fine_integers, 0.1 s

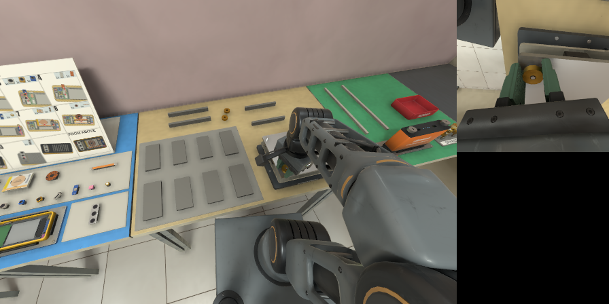R 271 -35 83, 0 0 -100, 90 44 -1, 27. Base. Head -4 54. Camera 13 161 548, 58 -4 -81, -7 -100 0
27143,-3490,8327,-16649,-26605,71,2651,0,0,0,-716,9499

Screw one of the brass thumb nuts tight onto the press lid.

27117,-3514,8336,-22773,-21582,56,2015,-1,0,0,-724,9497
